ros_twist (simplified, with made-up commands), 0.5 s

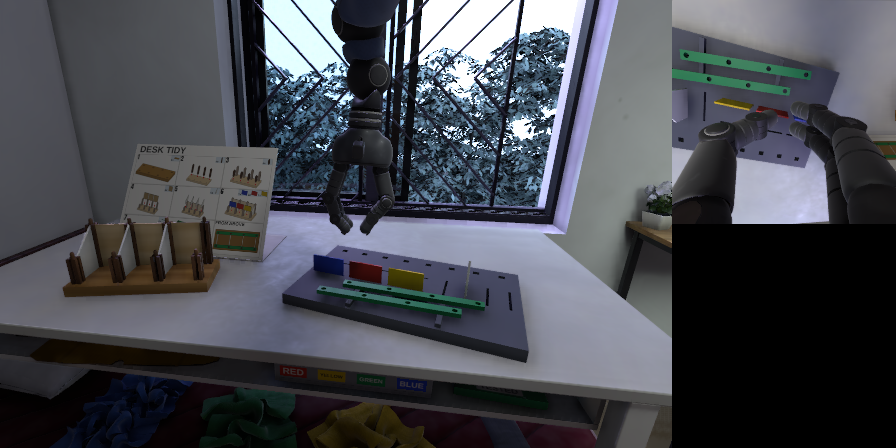R 773 -431 156, -8 3 -100, -14 99 4, 15, tips 0 -20 177, 15 18 178, -15 18 178. Base. Camera 147 -626 367, 89 34 -31, 36 -93 1

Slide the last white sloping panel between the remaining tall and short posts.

twist: {linear: {x: 0.051, y: -0.229, z: -0.021}, angular: {x: 0.00, y: -0.06, z: -0.18}}
gripper: {position: 0.016}
thumb: {thumb_x: 0.000, thumb_y: 0.000, thumb_z: 0.000}
index: {index_x: 0.000, index_y: 0.000, index_z: 0.000}
middle: {middle_x: 0.000, middle_y: 0.000, middle_z: 0.000}
cmd_vel: {linear: {x: 0.000, y: 0.000}, angular: {z: 0.000}}
